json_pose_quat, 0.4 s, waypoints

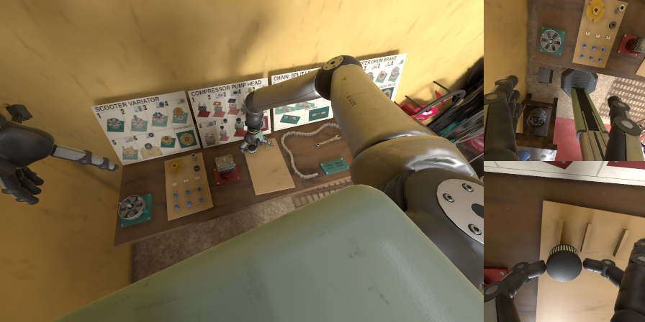R 588 -285 37, 1 -1 -100, 4 -100 1, 49, tips 0 -34 130, 23 100 132, 0 32 131, -23 102 129. L 415 250 421, 0 0 -100, 0 -100 0, 126, tips 0 76 145, 23 -74 147, 0 -74 147, -23 -74 147. Base. Head -23 57. Camera 120 -27 740, 50 -21 -84, -39 -92 0
{"right": {"position": [0.588, -0.285, 0.037], "rotation": [0.006, 1.000, 0.021, 0.004], "gripper": 0.049, "thumb": [0.000, -0.034, 0.130], "index": [0.023, 0.100, 0.132], "middle": [0.000, 0.032, 0.131], "ring": [-0.023, 0.102, 0.129]}, "left": {"position": [0.415, 0.250, 0.421], "rotation": [0.001, 1.000, 0.000, -0.002], "gripper": 0.126, "thumb": [0.000, 0.076, 0.145], "index": [0.023, -0.074, 0.147], "middle": [0.000, -0.074, 0.147], "ring": [-0.023, -0.074, 0.147]}, "base": [0.000, 0.000, 0.000], "head": [-0.399, 0.992]}

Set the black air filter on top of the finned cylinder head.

{"right": {"position": [0.589, -0.285, 0.037], "rotation": [0.006, 1.000, 0.021, 0.005], "gripper": 0.040, "thumb": [0.000, -0.030, 0.129], "index": [0.023, 0.103, 0.129], "middle": [0.000, 0.027, 0.131], "ring": [-0.023, 0.103, 0.129]}, "left": {"position": [0.415, 0.250, 0.422], "rotation": [0.001, 1.000, 0.000, -0.003]}}
